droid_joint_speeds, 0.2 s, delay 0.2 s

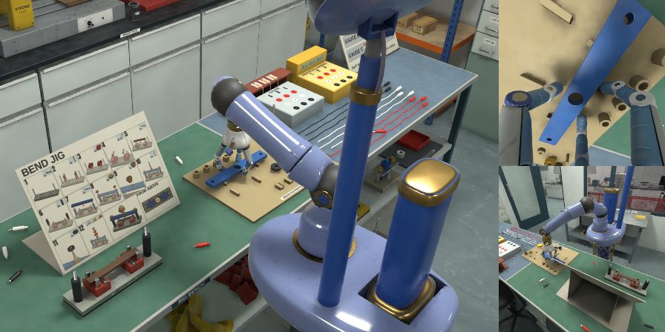R joints -10 64 -52 89 57 56 -58, 542 -204 34, 0 -1 -100, 100 -3 1, 66, tips 0 -41 146, 35 20 147, -35 20 147. Torso joints 595. Base. Camera -542 1064 1218, 51 -63 -58, -75 -66 5

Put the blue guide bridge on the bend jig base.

[0.00, 0.00, 0.00, 0.00, 0.00, 0.00, 0.00, 0.65, 0.000, 0.014, 0.001, -0.006, -0.005, 0.003, 0.008, -0.004, 0.003, 0.000, 0.000, 0.000, 0.00]
